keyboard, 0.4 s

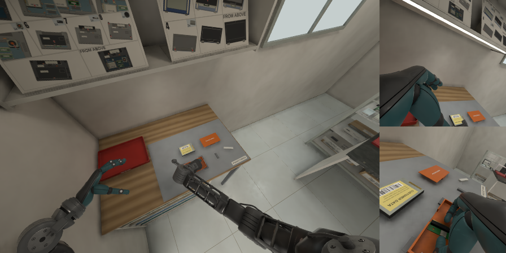R 23 829 297, -8 98 19, 84 -3 54, 18, tips 17 23 106, 17 70 107, 6 43 74, -10 40 66. L -248 493 139, 76 54 36, 35 13 -93, 96, tips 15 12 123, 21 -106 124, 4 -106 125, -13 -107 122. Base. Camera 833, 0 80 60, 100 0 0

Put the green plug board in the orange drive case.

R> x7 thumb 0 4 0 index 0 -5 0
